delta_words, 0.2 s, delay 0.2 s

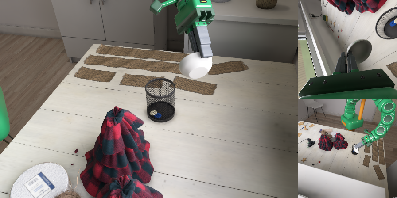R 112 338 541, 19 63 -75, -40 75 53, 10. Camera 546, -3 66 75, 100 5 0

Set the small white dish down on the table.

R right 29 down 17 near 14 tipaway 18 cw 3 tipleft 3 close 10
